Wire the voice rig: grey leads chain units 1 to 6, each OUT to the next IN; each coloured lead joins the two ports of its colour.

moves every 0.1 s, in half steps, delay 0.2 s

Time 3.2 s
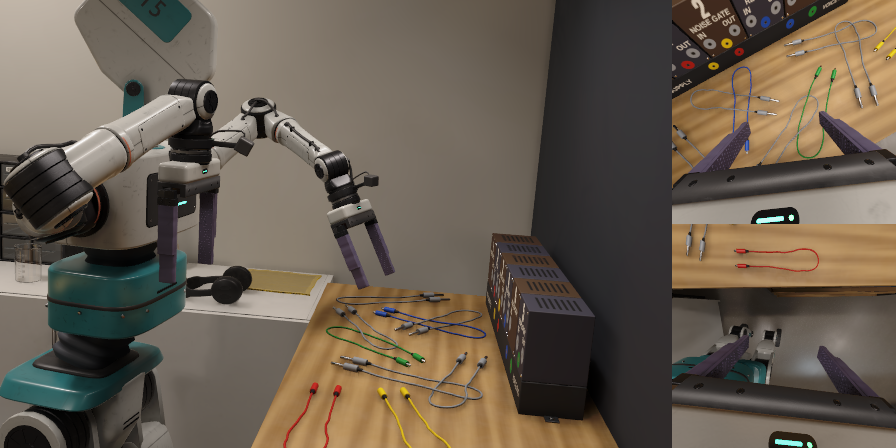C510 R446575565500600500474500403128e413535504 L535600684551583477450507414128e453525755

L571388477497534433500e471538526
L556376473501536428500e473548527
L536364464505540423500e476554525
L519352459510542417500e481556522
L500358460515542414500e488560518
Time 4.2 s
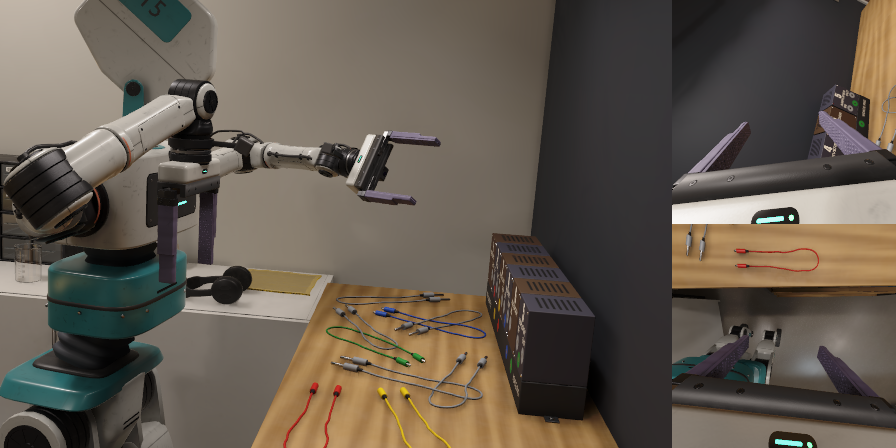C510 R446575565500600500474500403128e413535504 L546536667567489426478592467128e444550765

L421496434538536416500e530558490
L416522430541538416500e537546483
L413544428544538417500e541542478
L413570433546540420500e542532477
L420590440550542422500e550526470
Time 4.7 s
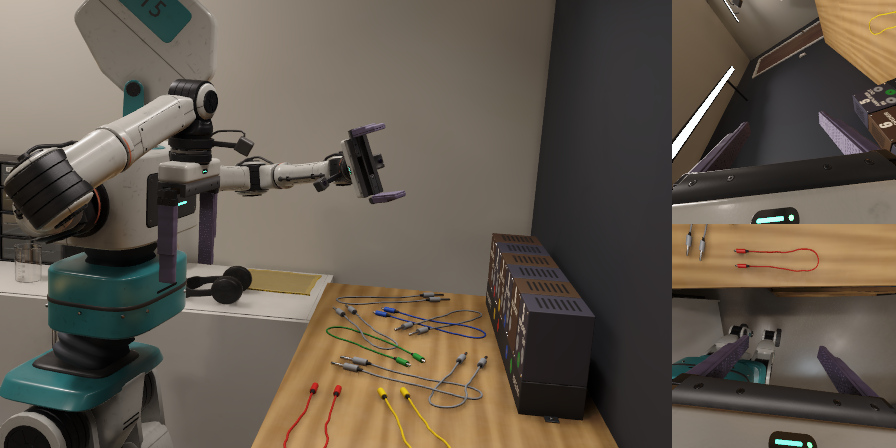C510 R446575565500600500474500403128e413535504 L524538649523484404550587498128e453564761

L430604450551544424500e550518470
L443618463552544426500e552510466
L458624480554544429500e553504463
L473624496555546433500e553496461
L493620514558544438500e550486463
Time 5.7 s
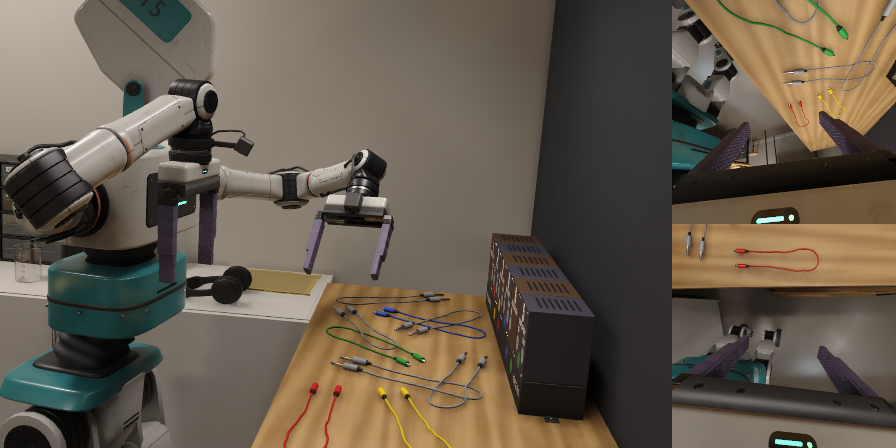C510 R446575565500600500474500403128e413536504 L510595646485581444591490460128e479564742

L556520568554526465500e529462467
L555504567551522469500
L551490564547516474500
L547480560542512477500
L542476554537510480500
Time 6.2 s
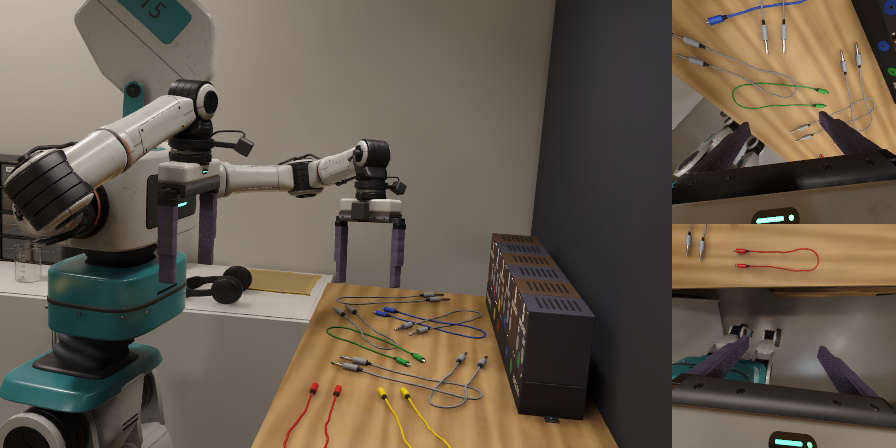C510 R446575565500600500474500403128e413536504 L525599664506599491575489434128e486555733

L536474544532506484500
L527474535526504485500
L520476527521504489500
L514482522516502492500
L509488513511500495500
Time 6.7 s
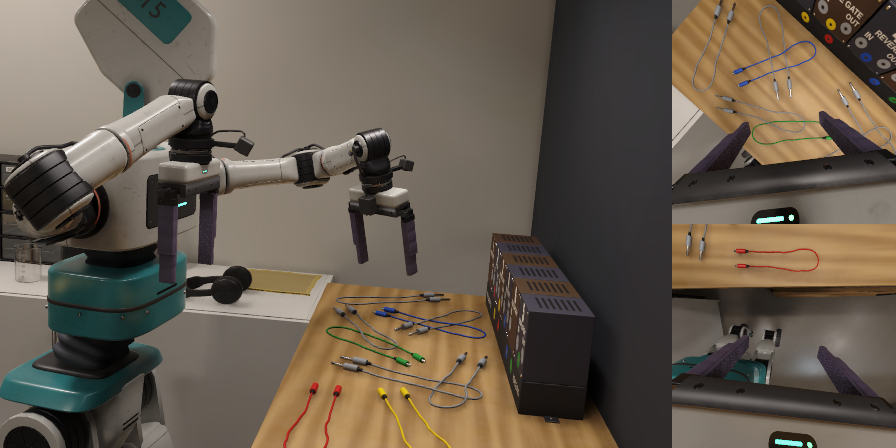C510 R446575565500600500474500403128e413536504 L534593676521596518569498428128e488549729

hold
hold
hold
B502500506
B507500520
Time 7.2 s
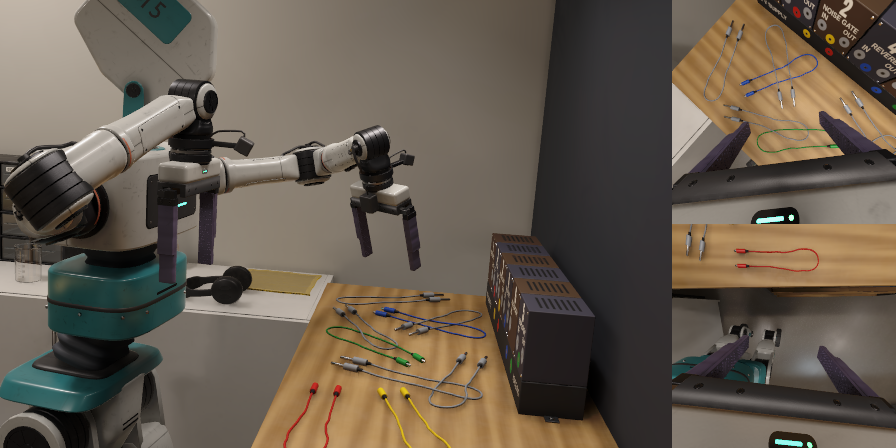C510 R446575565500600500474500403128e413536504 L535591678523595523569500428128e489548728

B514500536
L502502503 B519501550
L502502503 B522502560
R501500502 B524502565
R499500503 B523501563
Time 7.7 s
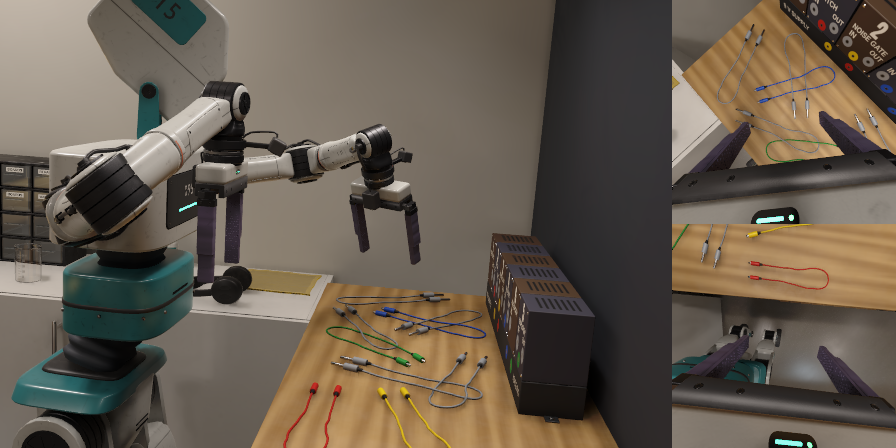C510 R464575572500600500489500401128e440536507 L535591697520594526579500439128e482548740

B520501556
B516501545
B511500530
B505500513
R498500497 L501498494 B501500496
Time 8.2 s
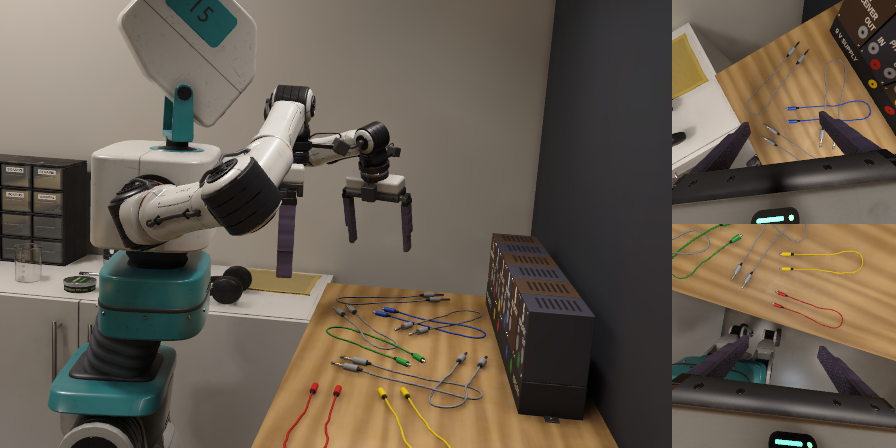C510 R485575586500600500508500400128e475536517 L531591722514595529589500455128e470548753

B499500481
L500500500 B499500468
R501500497 L502500499 B500500457
L501500497500502500500 B500500447
L501500497 B500500438
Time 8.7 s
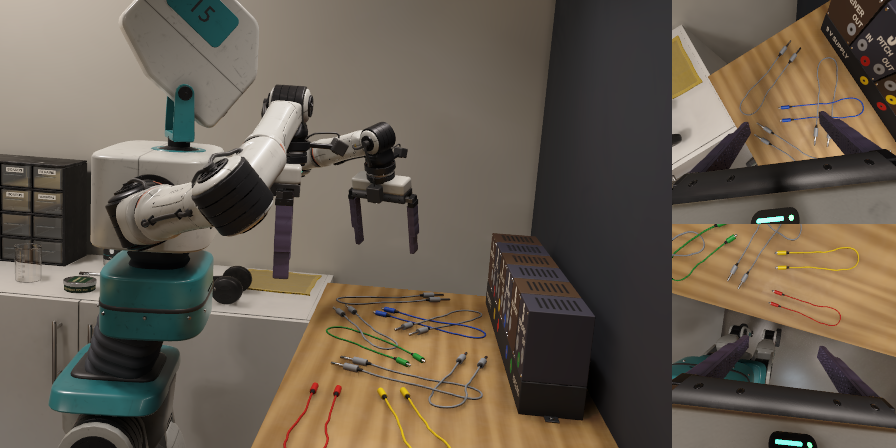C510 R480575580500600500499500400128e464536512 L538591711517595528585500448128e480548747

R499500498 B500500432
B501500428
B500500427
B500500428
R498500501 B500500432
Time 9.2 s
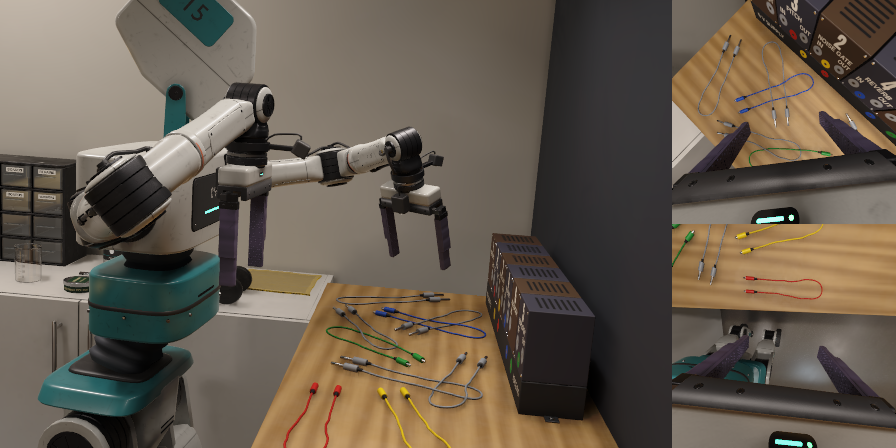C510 R464575563500600500473500404128e430536502 L554591675523595522568500427128e507548725

B500500439
B500500448
B500500458
B500500469
L501500502 B500500482
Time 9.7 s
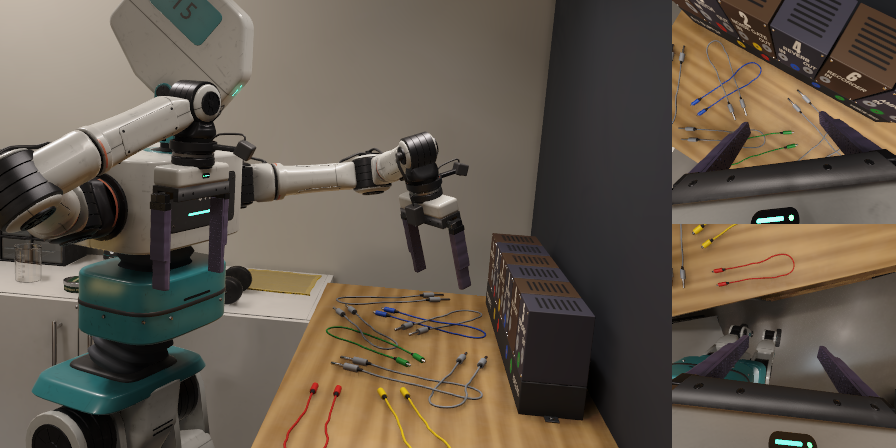C510 R446575553500600500453500412128e400536501 L559591642528595517551500414128e525548702

hold
R503500501 L501500504
hold
R500500500
hold
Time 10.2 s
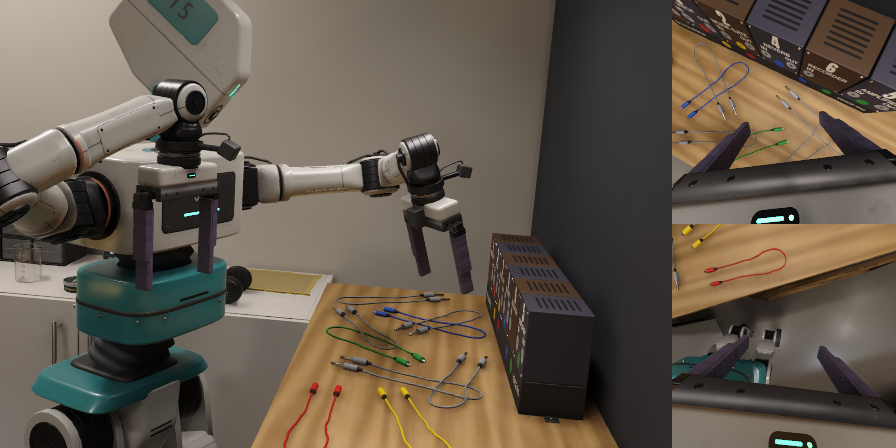C510 R444575552500600500450500413128e396536501 L559591638528595516548500412128e527548699

hold
hold
L509508503500488500460e499490498
L523518509500474500460e500484493
L540536514502452499460e501476480
L553556518502436499500e503472467
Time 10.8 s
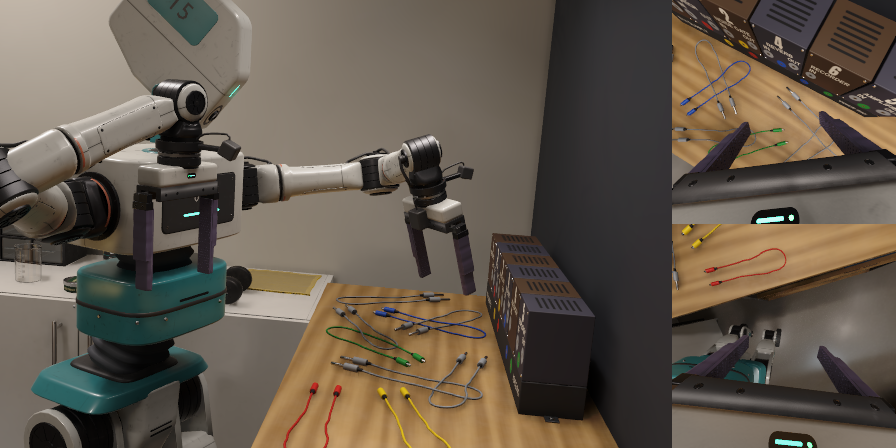C510 R444575552500600500450500413128e396536501 L562593639527595518556500417128e527546698

L546574515501436497460e506494462
L530580509501446497460e506516470
L513566506501466497460
L504542502499482498460
L500520500499492498460
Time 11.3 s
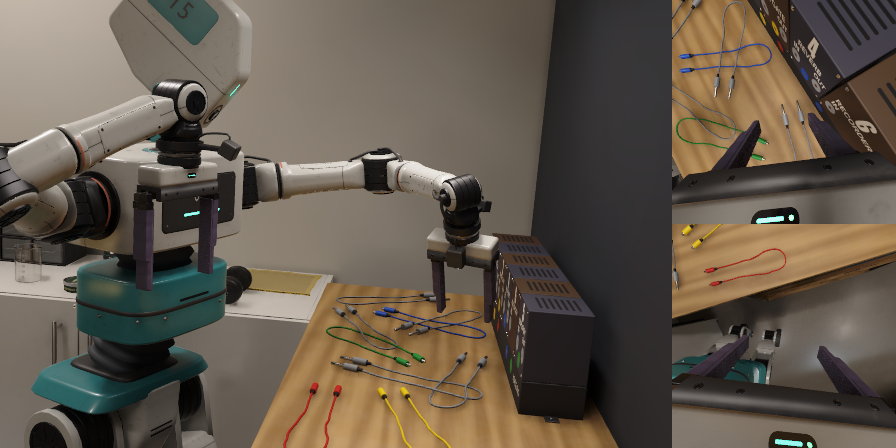C510 R444575552500600500450500413128e396536501 L572611643515594531590501456087e528546689

L499506498500498500460
L499500498500502500475
hold
hold
L511510498503512498509
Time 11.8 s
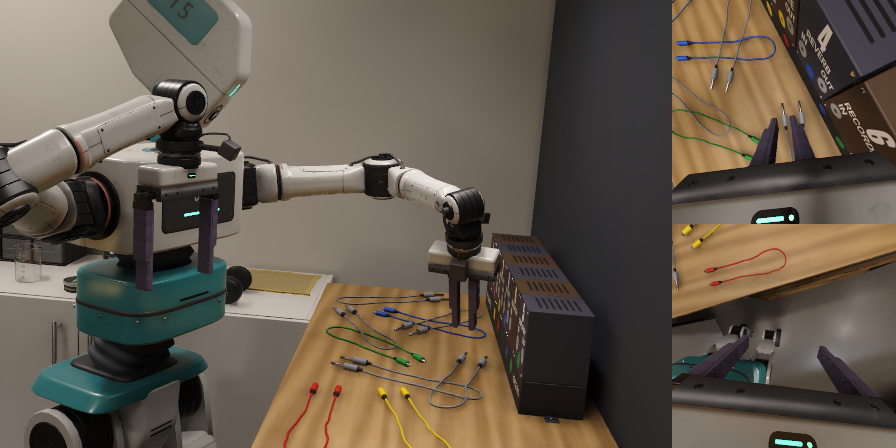C510 R444575552500600500450500413128e396536501 L571614642514594531591500459021e528547689

L523526492507524496500
L533544485508536495500
L540556484510544493500
L532558486508536495500
L519554492504522495500
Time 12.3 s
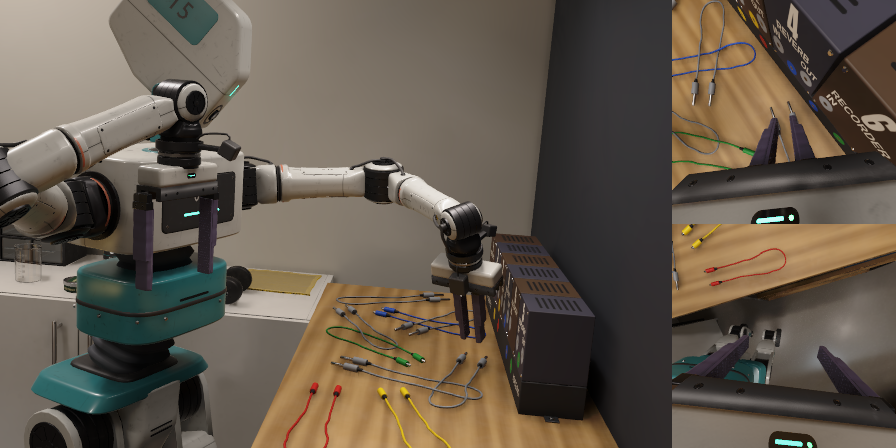C510 R444575552500600500450500413128e396536501 L578622640526591532578500437030e529551686

L508540495
L502524499
L500510500500500500500
hold
hold
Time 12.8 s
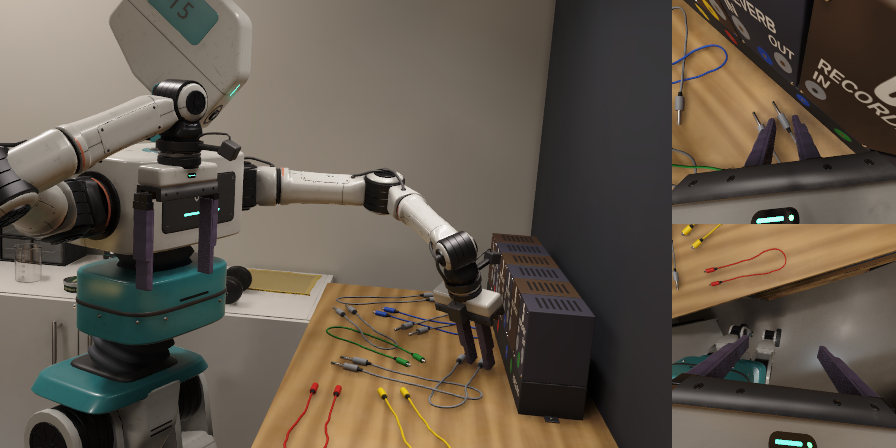C510 R444575552500600500450500413128e396536501 L581632639531590531571500430030e529555684

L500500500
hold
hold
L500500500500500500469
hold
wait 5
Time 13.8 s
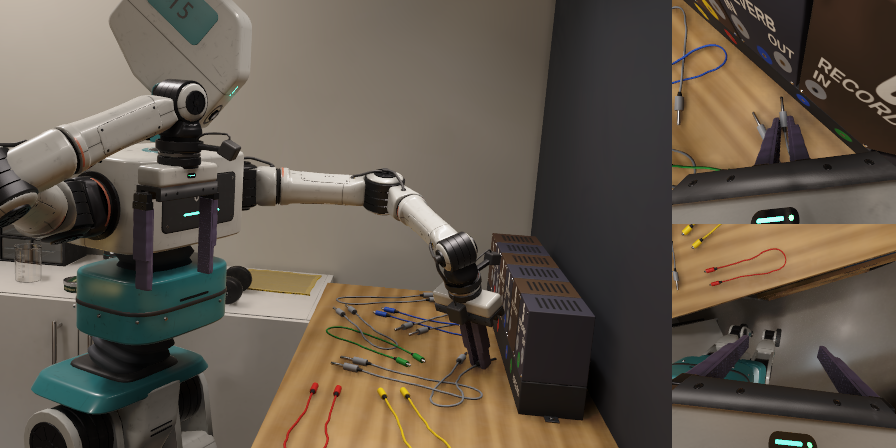C510 R444575552500600500450500413128e396536501 L581632639531590531571500430012e529555684

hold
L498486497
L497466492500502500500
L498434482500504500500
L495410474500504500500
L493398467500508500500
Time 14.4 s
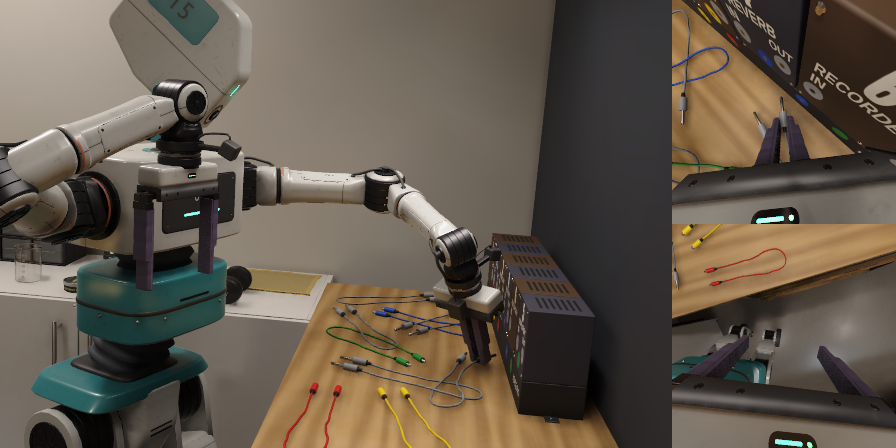C510 R444575552500600500450500413128e396536501 L580627638531590531570500429012e529551684

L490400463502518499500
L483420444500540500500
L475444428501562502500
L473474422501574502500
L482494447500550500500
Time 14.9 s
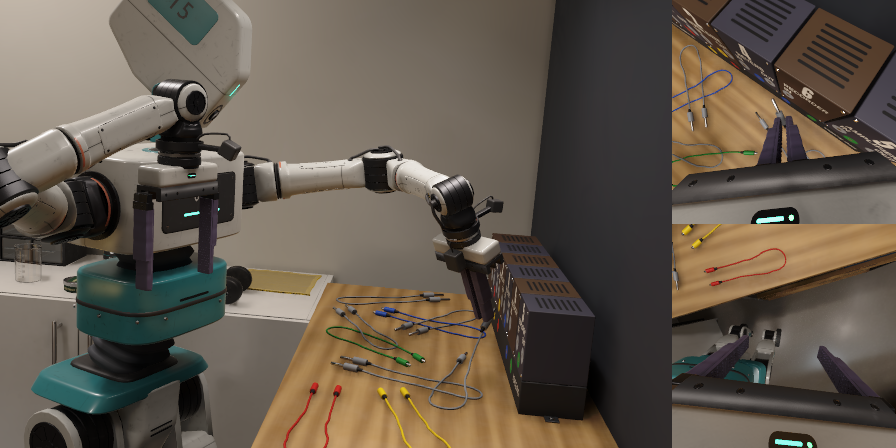C510 R444575552500600500450500413128e396536501 L577602625538590522551500414000e528541682

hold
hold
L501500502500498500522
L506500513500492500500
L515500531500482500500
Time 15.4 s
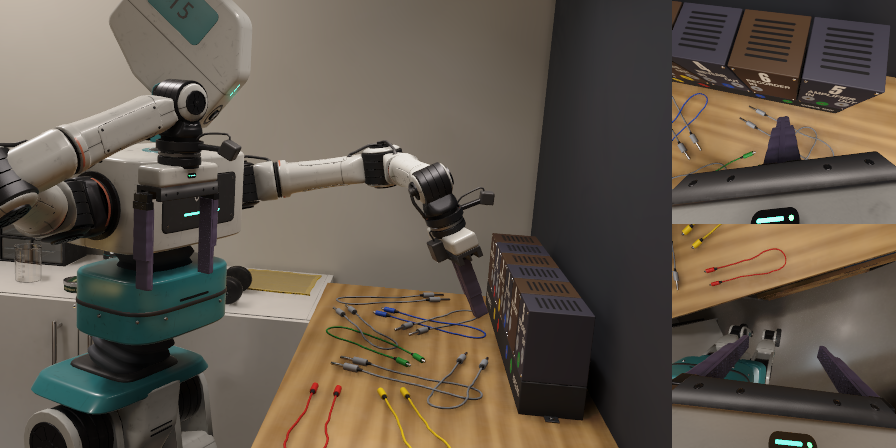C510 R444575552500600500450500413128e396536501 L574600616543590511524500403000e528540682

L528506558500464500500
L536516577500448500500
L531540566500448500500
L522562545500458500500
L511556521500474500500
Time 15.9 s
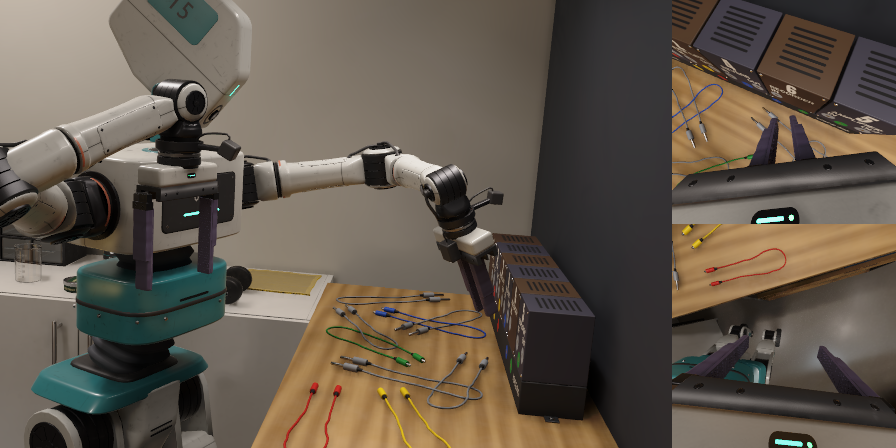C510 R444575552500600500450500413128e396536501 L580602630537590523553500415022e528543684

L502536506499488498500
L498518501
L500506500500500500500
hold
hold
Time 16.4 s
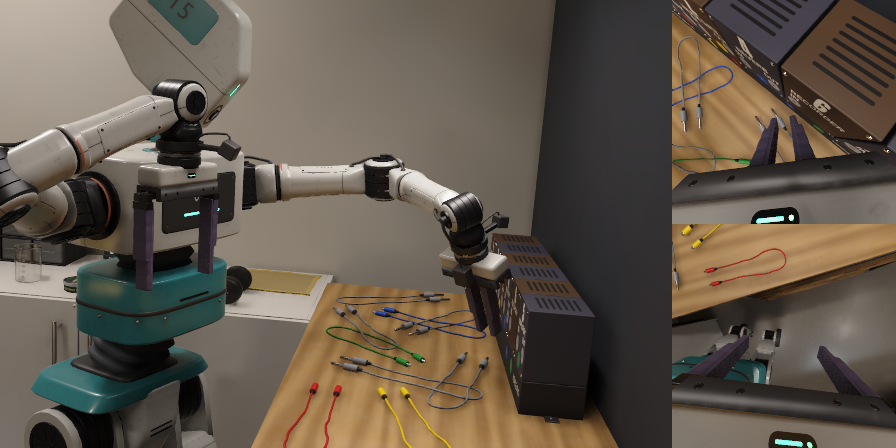C510 R444575552500600500450500413128e396536501 L582613634533590529567500426022e529547682

hold
L498512504500496500509
L497530509502494499500
L497548514502492499500
L497558514500490500500
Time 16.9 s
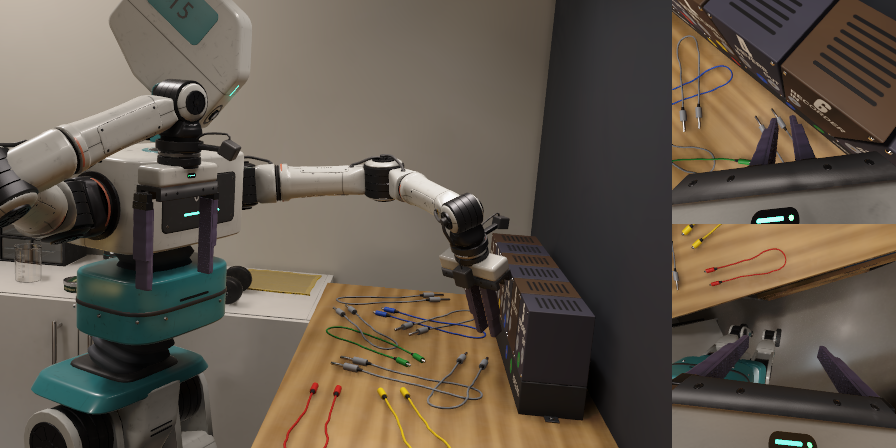C510 R444575552500600500450500413128e396536501 L582615635532590530568500427022e529549682

L498558511500492500500
L499552506500494500500
L499536503
L501522502
L500510500
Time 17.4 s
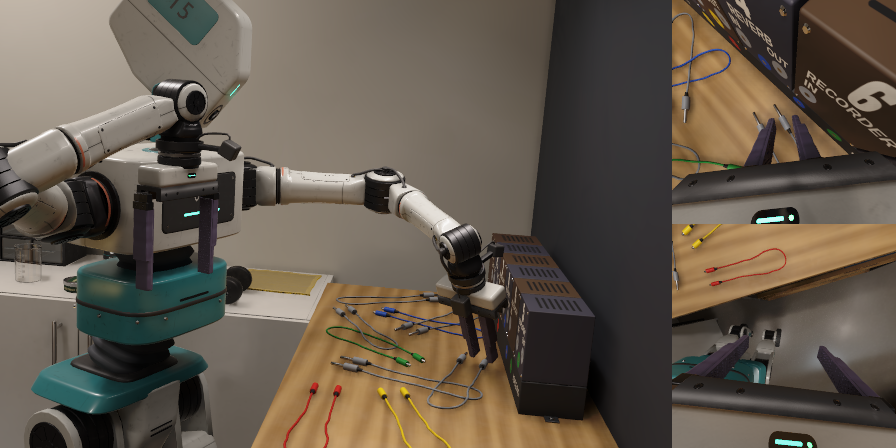C510 R444575552500600500450500413128e396536501 L582630637530590533573501432031e529555682

hold
hold
hold
hold
L500500500500500500469
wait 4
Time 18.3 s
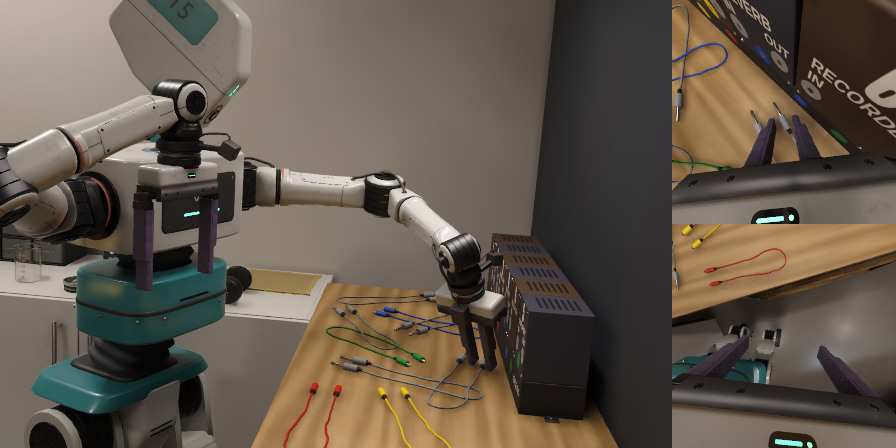C510 R444575552500600500450500413128e396536501 L582632637530590532573500432031e529556682

L500500500
hold
hold
L499484496500502500500
L499464491
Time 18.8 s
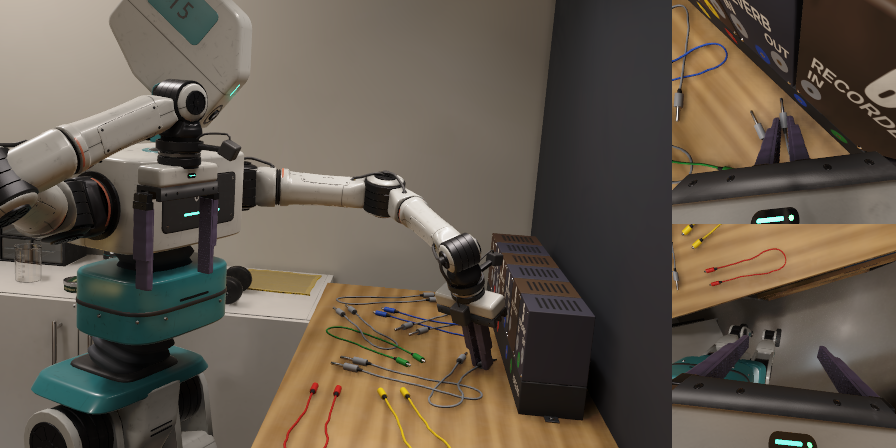C510 R444575552500600500450500413128e396536501 L582632637530590532573500432012e529556682

L496434483500504500500
L494412476500506500500
L493398467500510500500
L488400460500518500500
L480422444500542500500
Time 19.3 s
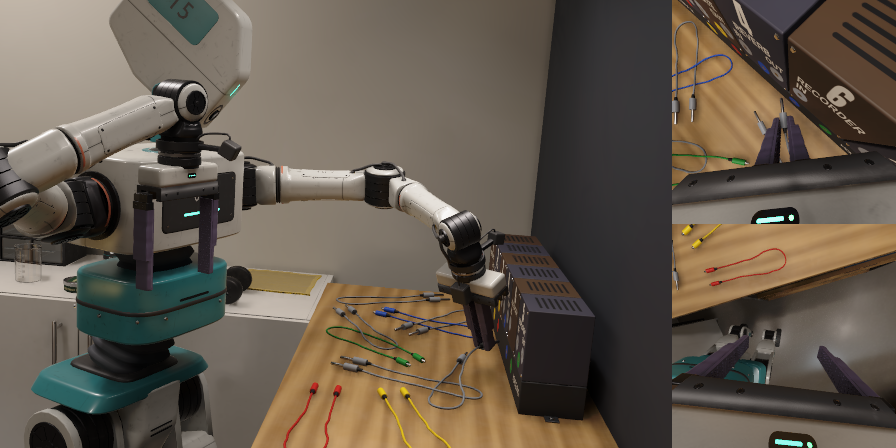C510 R444575552500600500450500413128e396536501 L581615633531590531570500429012e529547680

L473448429500566500500
L471476426501576502500
L472498428501578502500
L485524436500570500500
L499542448498556501500
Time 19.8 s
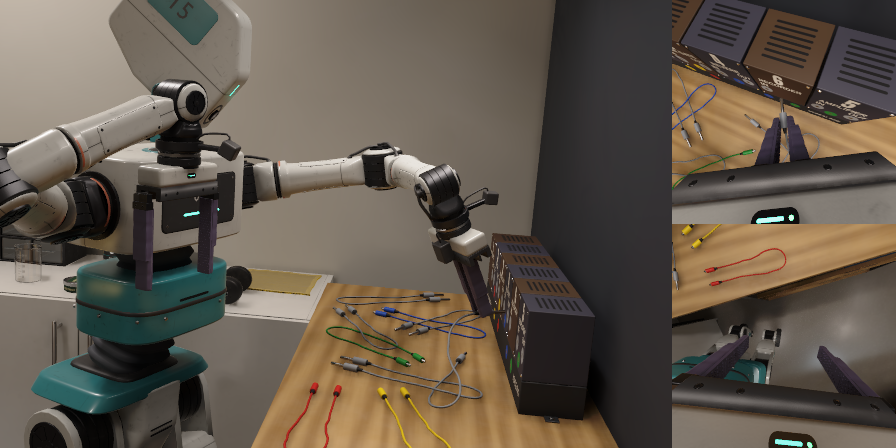C510 R444575552500600500450500413128e396536501 L574600616543590511524501403012e528541682

L509542470498534501500
L512532490
L509516499
L503504501500500500500
L500500500
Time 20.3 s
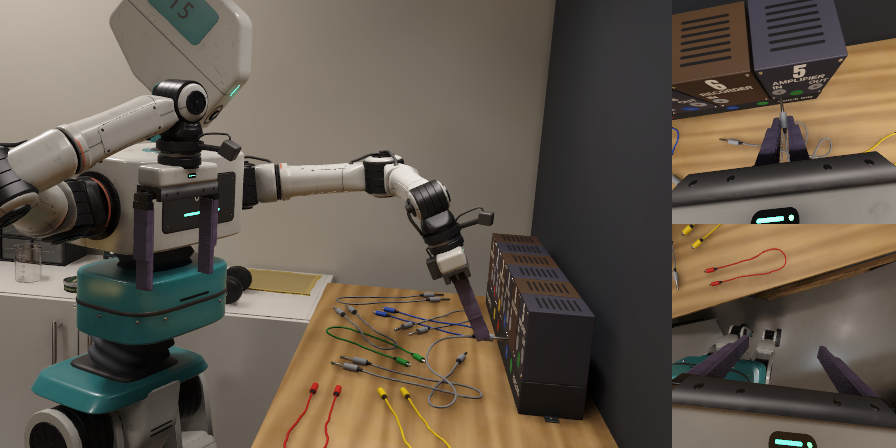C510 R444575552500600500450500413128e396536501 L574609606544590496489500401012e529546683

hold
hold
L507500500
L516500502
L519500500
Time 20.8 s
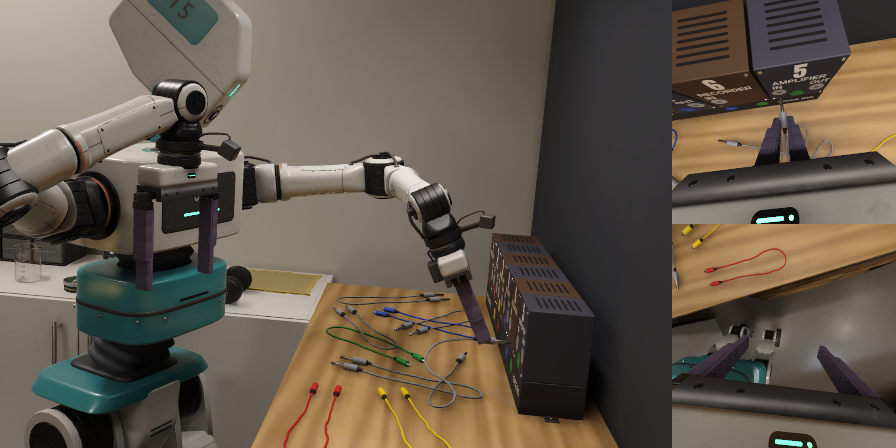C510 R444575552500600500450500413128e396536501 L575609606544590495489500401012e529546683

L519498500499500498500
L522498497
L528500496
L531500496
L536500496
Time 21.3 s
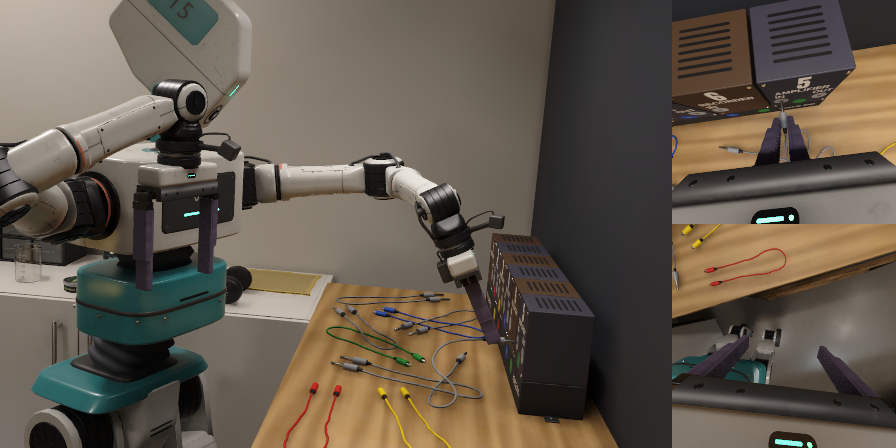C510 R444575552500600500450500413128e396536501 L580609606544590495489500401012e529547681

L538500497
L543500496
L532500498
hold
hold
